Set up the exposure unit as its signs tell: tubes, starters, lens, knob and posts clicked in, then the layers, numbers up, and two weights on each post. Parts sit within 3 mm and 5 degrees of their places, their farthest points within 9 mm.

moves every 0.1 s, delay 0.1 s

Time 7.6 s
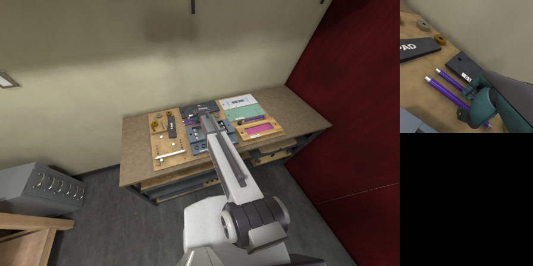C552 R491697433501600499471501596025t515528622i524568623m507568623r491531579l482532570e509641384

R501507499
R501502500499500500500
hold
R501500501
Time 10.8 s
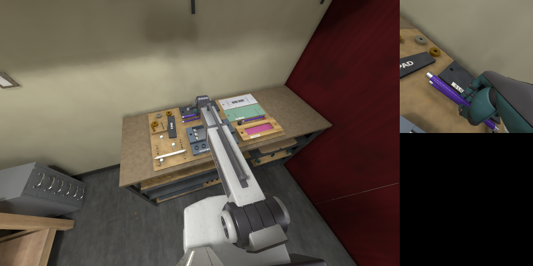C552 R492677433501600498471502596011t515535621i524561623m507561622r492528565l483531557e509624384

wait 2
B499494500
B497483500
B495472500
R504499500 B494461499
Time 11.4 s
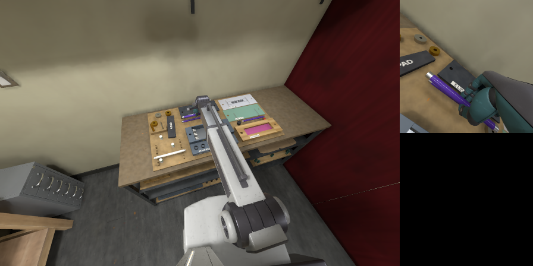C552 R494677433501600498471502596011t515535621i524561623m507561622r492528565l483531557e512624384

B492452499
B491446500
B491442500
B490440499
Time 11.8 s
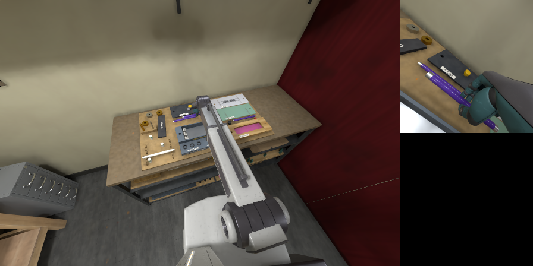C553 R495681428501600498471502596011t515535621i524561623m507561622r492528565l483531557e512628379

B490440499
B491444500
B492449500
B493457500
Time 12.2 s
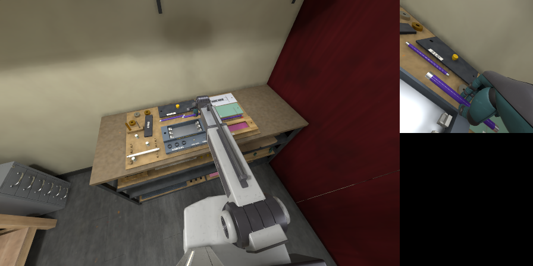C553 R493682432501600498471502596011t515535621i524561623m507561622r492528565l483531557e509629383

B494466500
B496477500
B498488500
hold
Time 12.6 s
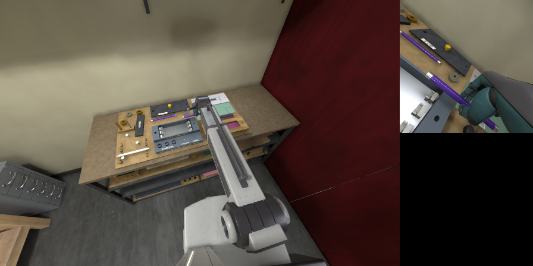C553 R494679429500600498471502596011t515535621i524561623m507561622r492528565l483531557e511626380

hold
hold
hold
R498493499503500501500
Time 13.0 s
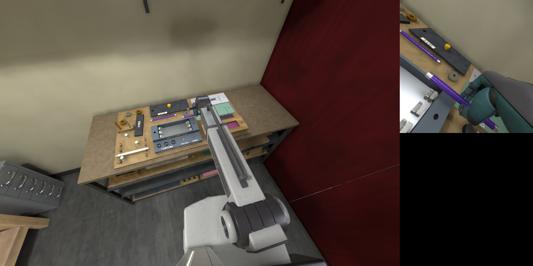C553 R494679429501600498471502596011t515535621i524561623m507561622r492528565l483531557e511626380

R492488496506500502500
R478493491509500503500
R464502486511500504500
R457508483512500504500
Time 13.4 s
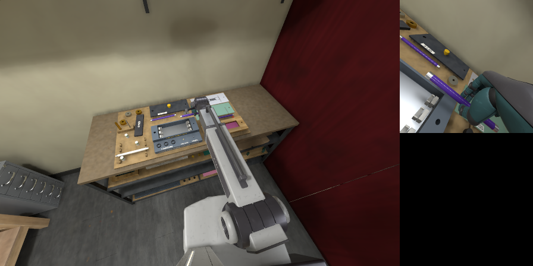C553 R489676427498600507472493596011t515535621i524561623m507561622r492528565l483531557e508626375

R456510483512500504500
R456510483512500504500
R456510483513499504500
R458511484513499504500
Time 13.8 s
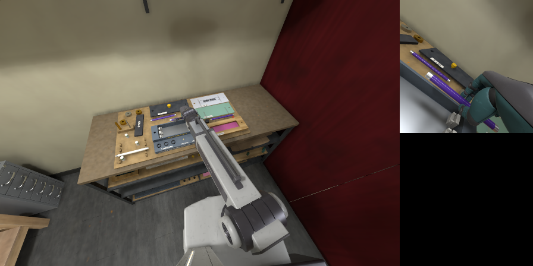C553 R469680421493597525473475593011t515535621i524561623m507561622r492528565l483531557e494634361

R462514485512500504500
R474516490509500504500
R488516496506500503500
R497510499503500502500
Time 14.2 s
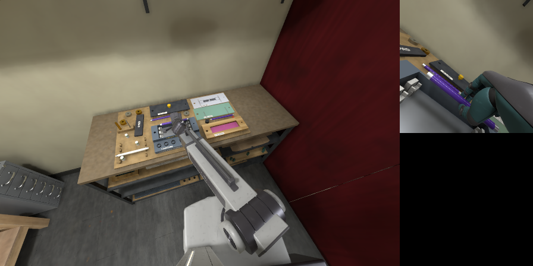C553 R453685415488591541474457587011t515535621i524561623m507561622r492528565l483531557e483645351

R500504500
hold
hold
hold
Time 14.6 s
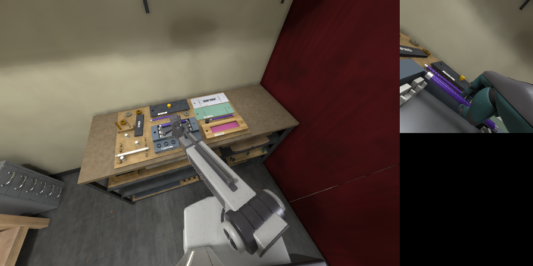C553 R452688415487589543474455585011t515535621i524561623m507561622r492528565l483531557e482649350

hold
R501501502500499500500
R500503502500498500500
R500507502500498500500
R500509501
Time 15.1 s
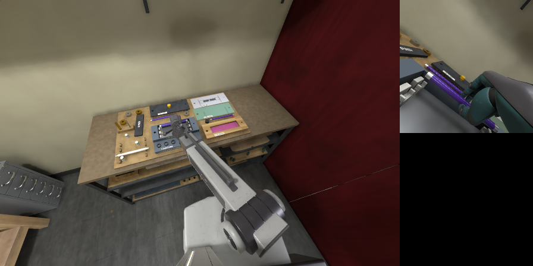C553 R452689415486589543473455585011t515535621i524561623m507561622r492528565l483531557e483649351

R501510501
R501510501
R501511501
R500510500
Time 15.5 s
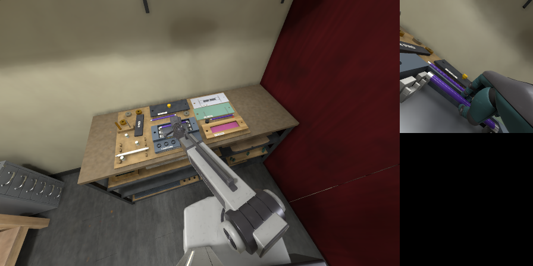C553 R452693415486589543472455585011t515535621i524561623m507561622r492528565l483531557e483653351

R500506500
hold
Rt501514494m499491496r500501498l501500500
hold
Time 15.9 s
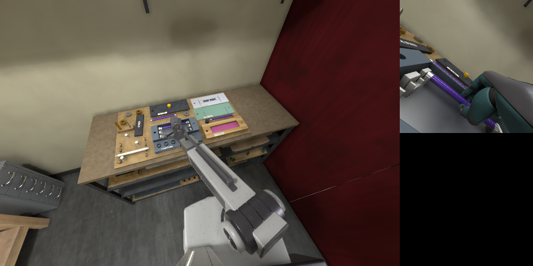C553 R452695415486589543472454585011t515535621i524562623m507561622r492528565l483531557e483655351

Rt501511496i499494498m499493497
Rt500504499i500498499m500498499r500499500l500500501
Rt500499500i500501500m501500500
Rm501501500
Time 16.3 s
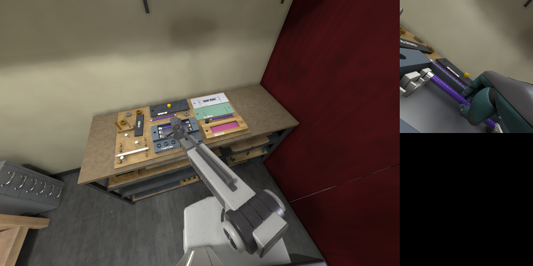C553 R452695415486589543472455585012t515535621i524562622m506562623r492529564l483531556e483655351

Rt500499500i500501500
R501500501t500499500m500501500
Rt500497500i500503500m500503500
Rt500496500i500503500m500504500
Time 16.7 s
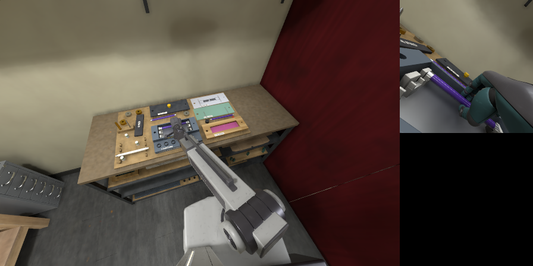C553 R452696415486589543472455585015t515534621i524564623m507564623r492528565l483531556e483655351

Rm500503500r500501501l500500502
Rt500497500i500501500r500500503l500500506
R501499501i500499500m499501500
R502494499i500499500r500500503l500500503
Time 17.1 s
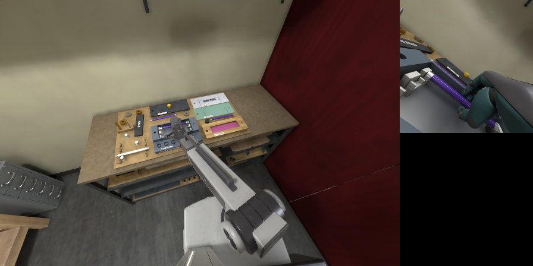C553 R452696415486589543472455585022t514530621i524567623m507566623r492528566l483531558e483655351

R502490498498501499500r499501502l500500502
R502491500493501497500r499501502l500500502
R501495503487501496500i500501500r500501503
R500496504483500495500r500501503l500500502
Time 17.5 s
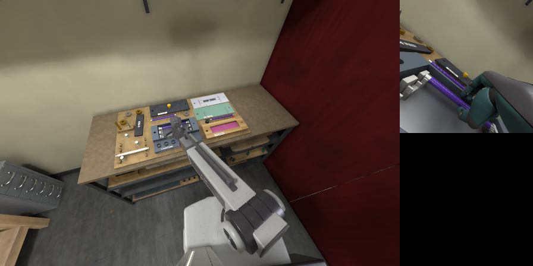C553 R452693414488591539472459587022t514529621i524566623m506567623r492529570l482531562e482651352

R499497504482500495500r500501503l500501502
R499497504481500495500r499502505l500502507
R499497505482501495500r499502505
R499497504486501495500r500501503l500500504
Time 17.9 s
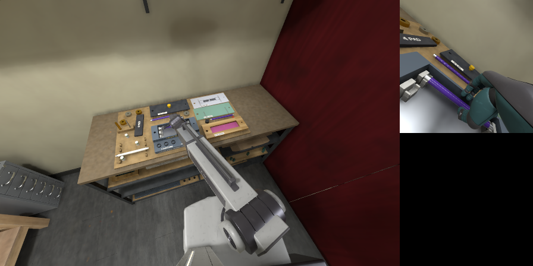C553 R452692415495599514471485594023t514529621i524567623m506567623r492530574l482531565e479641362

R500498503490500497500r500501501l500500502
R501499502495500499500l500500502
R501499501498500499500
Rt501499501
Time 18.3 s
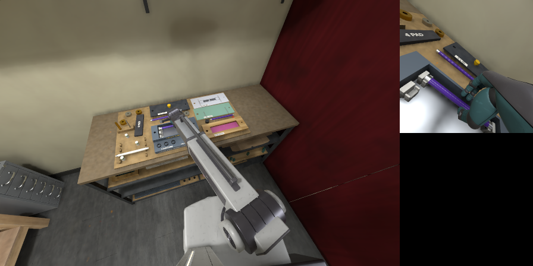C553 R452691415500600499471501596023t514529621i524567623m506566622r491531578l482532569e476636369

hold
Rt501501500m500499500
Rt500505500i500497500m500496500
hold
Rt500505500m500496500
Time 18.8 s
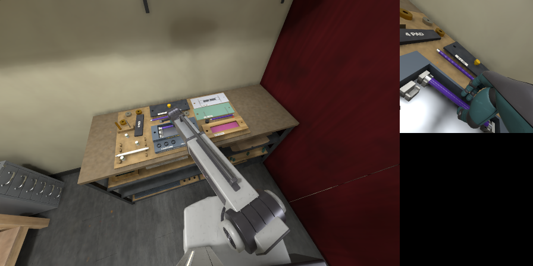C553 R452691415501600498471502596022t515529622i524566623m506566623r491532578l482532570e476636369

Rt500504500i500497500m500496500
Rt500504500i500497500m500496500
Rt500504500i500497500m500496500
Rt500504500i500497499m500496500
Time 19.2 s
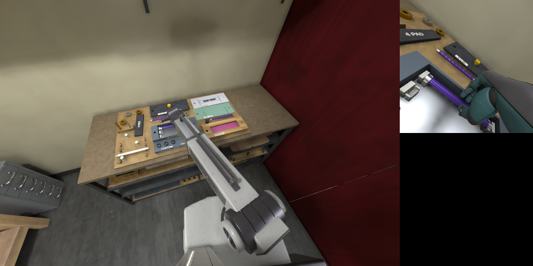C553 R452691415501600498471502596011t515535622i524562623m506560623r491532578l482532570e476636369

Ri500496499
hold
Ri500500501
hold
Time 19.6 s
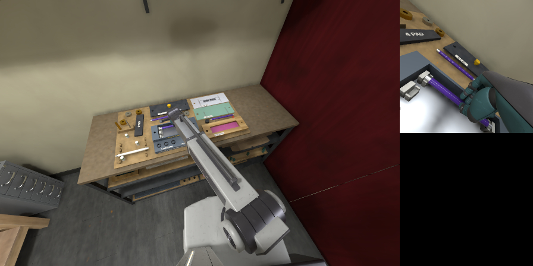C553 R452691415501600499471502596004t515539622i524558622m506557623r491532578l482532570e476636369

Ri500501500
Ri500498499
R501501501t500504499i500499500m500499500r500499499
R500503501t501513495i499495499m500494498r500499497l501500498
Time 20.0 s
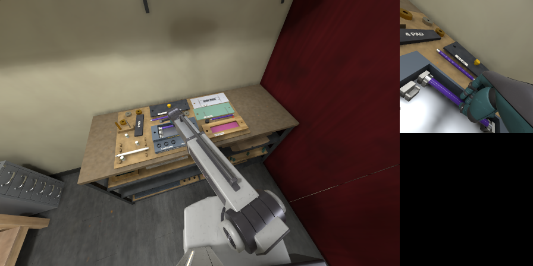C553 R452691415501600499471502596004t515539622i524559622m506556623r491532578l482532570e476636369

R499505502t499500500i500503501m500500501r500499500l500500501
R500508502i500501500m500501501
R501511500t499494502i501500500
R501514500m501505502
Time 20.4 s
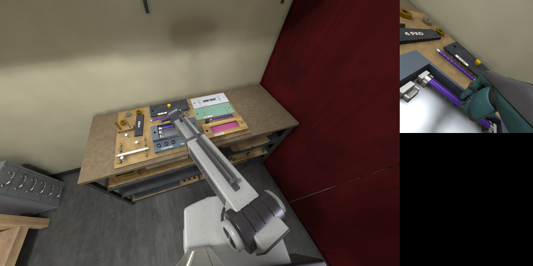C553 R451692416501600499471501596000t515542621i524559622m506552621r491531578l482532570e475637370

R501517499m501507503r500500499
R502517499t501508497i499502500m500504502r500500498l501501499
Rm500504503r500499497l501500498
Rr500499496l501500497
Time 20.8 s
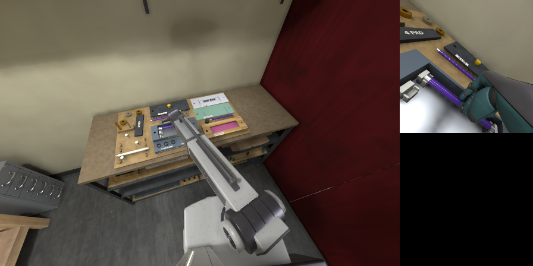C553 R451693417501600500471500596000t515540621i524558622m506550617r491531578l482532570e474639371

Rr500499496
hold
hold
R502516499
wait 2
R502507499t501505498i500501500m500504504
R502496499t501498500i500504501m501509505r500500501l501500502
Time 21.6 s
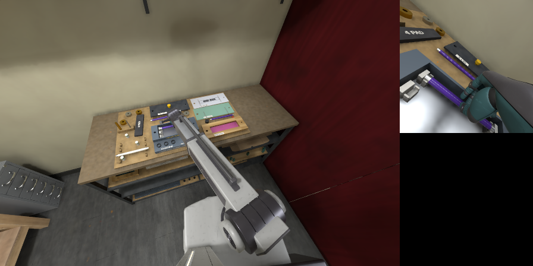C553 R451693417501600500471500596000t515540621i523559622m506551617r491530575l482532567e474639371

R501484500t500490501i500507501m501514505r500501503l500501502
R498473503500500501500t500486501i501507501m501514503l500501502
R486477515m500509501l500501502
R474491527500499500500t500494500
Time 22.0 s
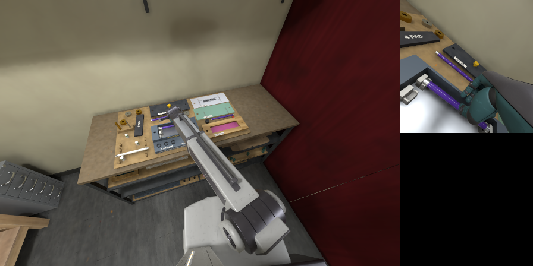C553 R451686416501600499471501596016t515534622i523565623m507563623r491531577l482532569e475632370

R466507535i500501500
R466518536l500500501
R466523535500499501500
R467522533
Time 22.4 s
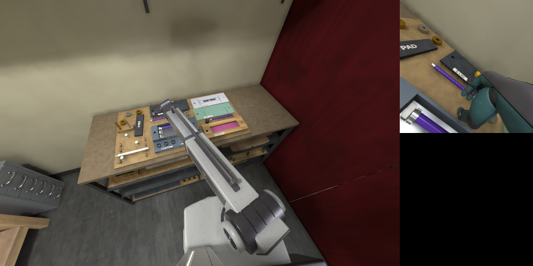C553 R439686428501600499470502595024t515528622i524567623m506567623r491531578l482532570e462634384

R474517527
R483512518
R492506509
hold
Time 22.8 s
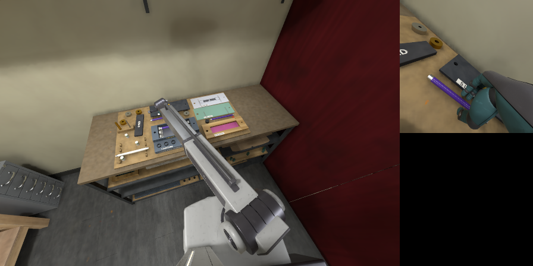C553 R426695441501600498469502595025t515528622i524568623m506567623r491531578l482532570e451641396

hold
hold
hold
R501505503
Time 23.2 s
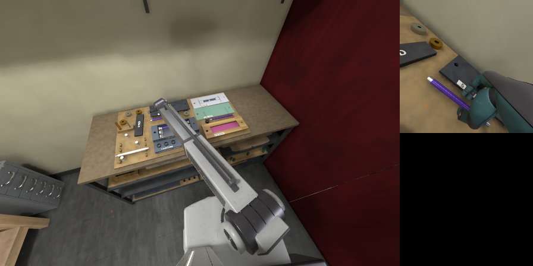C553 R425696441500600499469501595025t515528622i524568623m506567623r491531578l482532570e451641396

R501511505501501500500
R501513503
R501512500
R502510498
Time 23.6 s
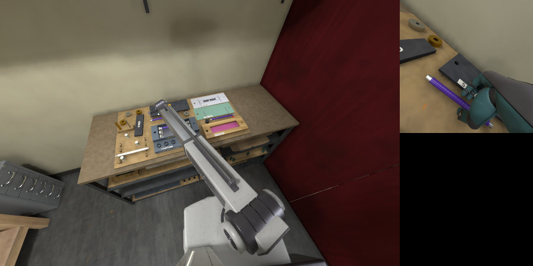C553 R425699443500600500470501595025t515528622i524568623m506567623r491531578l482532570e451644397

R502507498
R502504498
hold
hold
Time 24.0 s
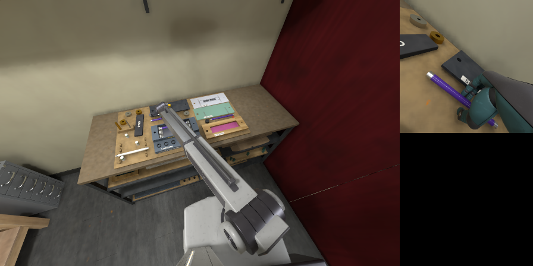C553 R426703442500600500470500595025t515528622i524568623m506568623r491531578l482532570e451647396

hold
Rt500503500i500497500m500497500
Rt500504500i500496500m500495500
Ri500496500
Rt500504500i500495499m500495500
